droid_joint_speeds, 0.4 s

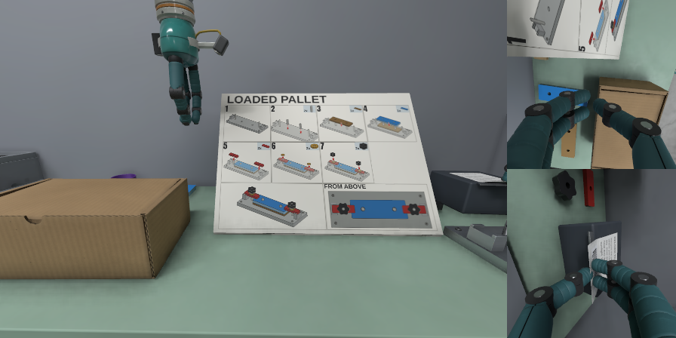R joints 85 99 -103 98 -155 13 -94, 574 -531 949, 82 -5 -58, 57 -5 82, 0, tips 0 -7 145, 12 8 146, -12 8 146. L joints 124 44 -106 66 -59 79 -138, 586 125 1076, 8 -1 -100, -100 -3 -8, 3, tips 0 10 146, 12 -10 147, -12 -10 147. Torso joints 470. Base. Head 0 14. Camera 201 0 1070, 97 0 -25, 0 -100 0

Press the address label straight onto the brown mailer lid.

[0.82, 0.18, -0.59, 0.12, 1.28, 0.11, -1.26, 1.00, 0.000, 0.000, 0.000, 0.000, 0.000, 0.000, 0.000, 0.000, 0.000, 0.00, 0.00, 0.00, -0.01, 0.00, 0.00, 0.00, 0.98, 0.000, 0.000, 0.000, 0.000, 0.000, 0.000, 0.000, 0.000, 0.000, 0.000, 0.000, 0.000, 0.000, 0.00, 0.00]
